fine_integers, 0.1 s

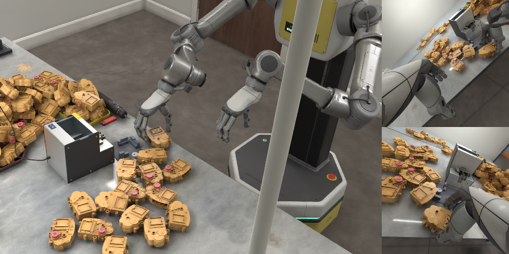R 792 -114 38, -1 22 -98, 93 -35 -9, 71, tips 11 7 134, 25 94 136, 6 94 135, -11 95 131. L 712 138 152, -5 4 -100, -99 16 6, 82, tips 11 -2 134, 25 -100 136, 7 -100 136, -11 -101 131. Camera 1832 888 1116, -63 -52 -59, -67 74 7
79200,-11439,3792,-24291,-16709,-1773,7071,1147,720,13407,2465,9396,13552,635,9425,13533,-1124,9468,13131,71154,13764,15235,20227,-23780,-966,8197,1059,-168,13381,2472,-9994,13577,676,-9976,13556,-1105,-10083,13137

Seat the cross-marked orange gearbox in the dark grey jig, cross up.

79174,-11462,3406,-24308,-16710,-1792,5271,1349,1736,13408,2465,8392,13552,635,8368,13533,-1125,8459,13131,71144,13773,15242,20227,-23777,-963,8203,1054,-246,13378,2469,-10009,13575,672,-9992,13557,-1183,-10033,13134
